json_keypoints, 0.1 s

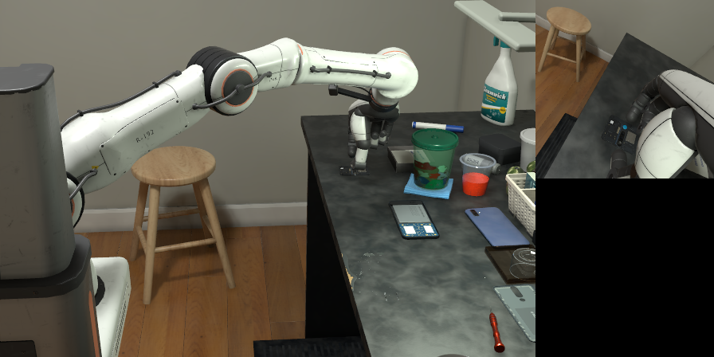R 596 -579 780, 0 14 -99, 100 -7 -1, 31, tips 22 30 158, 23 103 160, 9 62 106, -14 57 94, -30 56 85. Camera -949 -294 1464, 91 -5 -42, -6 -100 -1
{"arm": {"points": [597.0, -596.2, 898.6, 570.9, -577.1, 780.3, 622.1, -580.7, 779.5], "thumb": [22.4, 29.8, 157.8], "index": [22.5, 103.2, 159.6], "middle": [8.6, 61.8, 106.0], "ring": [-13.7, 57.0, 94.1], "little": [-30.1, 55.6, 85.3]}}

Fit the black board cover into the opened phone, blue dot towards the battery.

{"arm": {"points": [619.5, -595.9, 894.6, 594.5, -577.4, 776.0, 645.4, -581.1, 775.6], "thumb": [22.5, 29.8, 157.7], "index": [22.2, 103.2, 159.6], "middle": [8.6, 61.7, 106.2], "ring": [-13.8, 56.9, 94.9], "little": [-29.8, 55.7, 85.1]}}
